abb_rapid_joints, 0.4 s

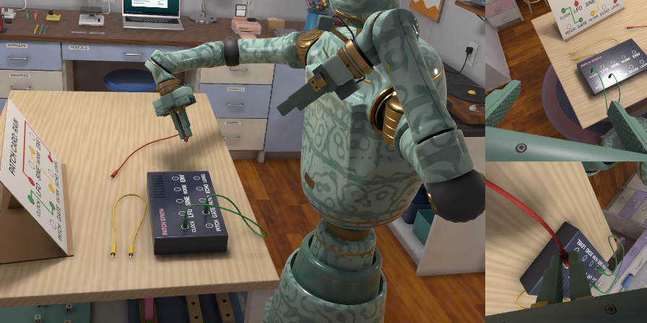R joints 69 57 -63 96 145 -100 10, 439 -217 925, -24 62 -75, -73 39 56, 9. L joints 92 74 -23 134 -119 125 -27, 360 287 1227, 63 -27 -73, -62 -74 -26, 110. Torso joints 279. Base. Camera 762 1135 1604, -31 -82 -48, -95 29 10
T_ROB_R: MoveAbsJ [68.7,56.7,-62.8,96.2,145.3,-99.9,10.2], vmax, fine, tool0;
T_ROB_R: g_MoveTo 8.8;
T_ROB_L: MoveAbsJ [91.7,73.8,-23.0,133.6,-119.3,124.7,-27.3], vmax, fine, tool0;
T_ROB_L: g_MoveTo 110.0;
Set_torso [279.1];
Set_base [0.0,0.0,0.0];

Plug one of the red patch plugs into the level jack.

T_ROB_R: MoveAbsJ [71.8,59.7,-66.2,103.4,145.4,-89.4,39.2], vmax, fine, tool0;
T_ROB_R: g_MoveTo 0.0;
Set_base [0.0,-0.1,0.0];
